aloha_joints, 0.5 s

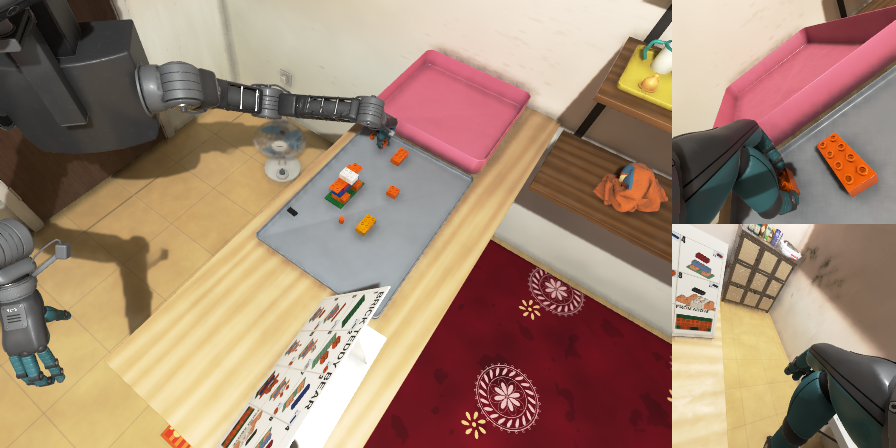R joints 96 15 -82 80 -119 84 -116, 636 10 1011, 0 0 -100, 100 0 0, 96, tips 15 -12 123, 21 106 124, 4 106 125, -13 107 122. L joints -37 37 74 91 12 -98 70, 31 842 803, -1 0 -100, 65 -76 -1, 14, tips 15 -26 124, 15 -67 125, 6 -44 71, -10 -40 63. Torso joints 229. Base. Camera 950 424 1781, -53 16 -83, 21 98 5
[-0.653, 0.654, 1.298, 1.590, 0.207, -1.709, 1.214, 0.15, 0.015, -0.026, 0.124, 0.015, -0.067, 0.125, 0.006, -0.044, 0.071, -0.010, -0.040, 0.063, 1.680, 0.270, -1.437, 1.392, -2.077, 1.463, -2.026, 1.00, 0.015, -0.012, 0.123, 0.021, 0.106, 0.124, 0.004, 0.106, 0.125, -0.013, 0.107, 0.122, 0.229, 0.000, 0.000, 0.000]

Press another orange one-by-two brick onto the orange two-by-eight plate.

[-0.684, 0.697, 1.355, 1.625, 0.238, -1.786, 1.193, 0.00, 0.017, -0.044, 0.119, 0.018, -0.049, 0.120, 0.006, -0.044, 0.065, -0.010, -0.040, 0.058, 1.680, 0.269, -1.436, 1.391, -2.077, 1.463, -2.027, 1.00, 0.015, -0.012, 0.123, 0.021, 0.106, 0.124, 0.004, 0.106, 0.125, -0.013, 0.107, 0.122, 0.228, 0.000, 0.000, 0.000]
